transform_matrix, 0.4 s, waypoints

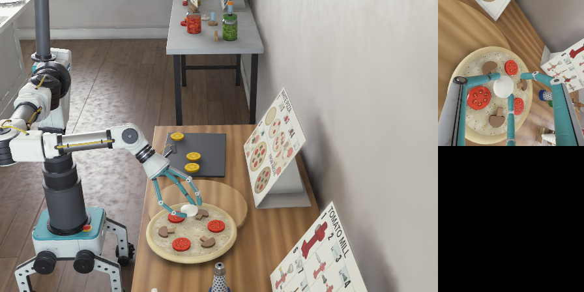R 578 -595 96, 64 -30 -71, -5 -93 35, 55, tips 0 -35 200, 27 16 199, -31 18 199. Base. Camera 607 -1894 1066, 4 86 -50, 100 -4 0
matrix: 0.767 -0.048 0.640 0.578 0.192 -0.934 -0.300 -0.595 0.612 0.353 -0.707 0.096; gripper: 0.055; thumb: 0.000 -0.035 0.200; index: 0.027 0.016 0.199; middle: -0.031 0.018 0.199
base: 0.000 0.000 0.000

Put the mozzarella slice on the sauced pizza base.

matrix: 0.781 -0.122 0.613 0.583 0.129 -0.928 -0.349 -0.632 0.612 0.352 -0.709 0.052; gripper: 0.041; thumb: 0.000 -0.032 0.199; middle: -0.028 0.015 0.199
